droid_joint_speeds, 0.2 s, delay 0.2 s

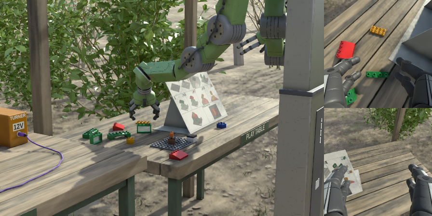R joints 78 -12 43 90 78 -105 75, 354 -618 339, 77 -26 -58, -31 -95 1, 126, tips 18 -74 147, 18 74 147, -18 74 147, -18 -74 147. L joints -15 12 25 44 44 -66 58, 608 -40 81, 33 -47 -82, -82 -58 0, 77, tips 18 46 147, 18 -46 147, -18 -46 147, -18 46 146. Torso joints 781. Base. Camera -629 1782 585, 52 -83 -21, -85 -53 0

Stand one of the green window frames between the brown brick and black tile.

[0.01, 0.00, 0.00, 0.00, 0.01, 0.00, 0.00, 0.00, 0.000, 0.000, 0.000, 0.000, 0.000, 0.000, 0.000, 0.000, 0.000, 0.000, 0.000, 0.000, -0.01, 0.14, -0.18, -0.15, 0.00, 0.21, -0.16, 0.54, 0.000, -0.042, 0.000, 0.000, 0.041, 0.000, 0.000, 0.010, 0.000, 0.000, -0.010, 0.000, 0.000, 0.000, 0.000, 0.00]
